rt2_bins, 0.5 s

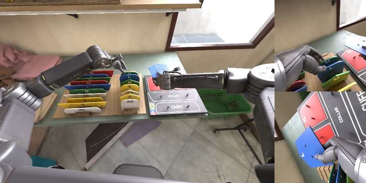R 638 -81 132, 92 36 -13, 1 -36 -93, 0, tips 15 34 104, 18 45 106, 5 42 104, -10 38 102, -23 40 92. L 604 119 180, 6 -45 -89, -99 -13 0, 14, tips 13 -26 105, 20 -53 106, 6 -52 106, -8 -34 55, -18 -33 50. Base. Head 4 51. Camera 131 6 582, 62 5 -78, 8 -100 0

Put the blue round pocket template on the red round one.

0 127 129 89 133 154 108 255 128 128 128 128 128 128 128 129 129 128 128 128 128 128 128 128 128 128 128 128 128 209 128 128 128 128 128 128 128 128 128 128 128 128 128 128 128 128 128 128 128 128
